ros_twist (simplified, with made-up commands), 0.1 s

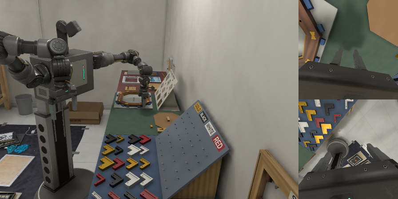R 449 -372 1172, 0 0 -100, 0 -100 0, 110. L 351 515 880, 0 0 -100, 73 -68 0, 33. Base. Camera 1246 -1055 1643, -44 82 -37, 87 49 5

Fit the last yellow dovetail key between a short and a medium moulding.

right_twist: {linear: {x: 0.001, y: -0.003, z: -0.001}, angular: {x: 0.00, y: 0.00, z: 0.00}}
right_gripper: {position: 0.110}
left_twist: {linear: {x: 0.202, y: -0.202, z: -0.010}, angular: {x: 0.02, y: -0.02, z: -0.20}}
left_gripper: {position: 0.033}
cmd_vel: {linear: {x: 0.000, y: 0.000}, angular: {z: 0.00}}
